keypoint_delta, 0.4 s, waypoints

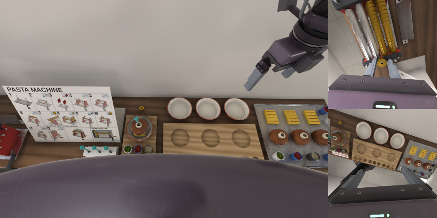R 278 335 259, 0 100 0, 94 0 34, 110. L -727 627 198, 0 100 0, 39 0 92, 32. Base. Head 0 63. Camera 772, 0 89 45, 100 0 0

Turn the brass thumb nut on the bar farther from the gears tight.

R500500500 L501500500487500468508500529 B500500500
